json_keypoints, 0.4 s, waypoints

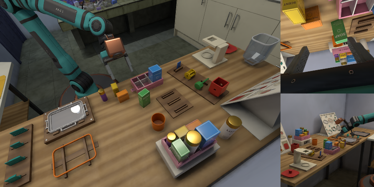R 503 232 938, 68 2 -73, -2 100 1, 85. Camera 1004 114 1361, -61 24 -76, 46 88 -10
{"arm": {"points": [421.3, 230.0, 1025.9, 504.3, 179.7, 938.0, 502.4, 284.6, 938.7]}}

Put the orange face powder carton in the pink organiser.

{"arm": {"points": [431.4, 194.3, 973.8, 514.4, 143.5, 886.1, 512.6, 248.4, 886.5]}}
